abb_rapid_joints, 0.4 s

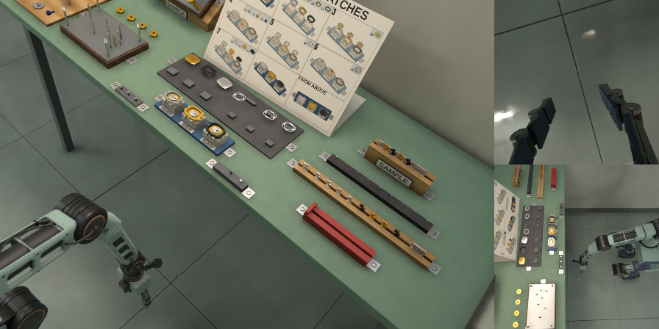R joints -10 100 -3 70 15 11 -5, 473 55 109, 0 0 -100, 1 -100 0, 70. Torso joints 46. Base. Camera 181 -503 1616, 51 36 -78, 67 -73 11
MoveAbsJ [-9.6,99.5,-3.0,70.1,14.8,10.6,-5.0], vmax, fine, tool0;
g_MoveTo 70.4;
Set_torso [45.7];
Set_base [0.0,0.0,0.0];

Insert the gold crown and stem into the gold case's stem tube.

MoveAbsJ [-9.6,98.8,-2.9,71.1,14.9,10.4,-5.2], vmax, fine, tool0;
Set_torso [25.4];
